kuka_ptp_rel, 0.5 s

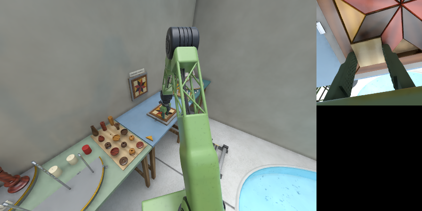R joints 4 39 115 0 26 -44, 769 -53 33, 0 0 -100, 65 -76 0, 48. Torso joints 554. Base. Head -12 36. Camera 26 176 721, 79 -17 -58, -21 -98 0

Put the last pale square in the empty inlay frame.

PTP_REL {A1 0.01, A2 0.08, A3 -0.03, A4 0.00, A5 0.00, A6 -0.51}
GRIP(26.0)
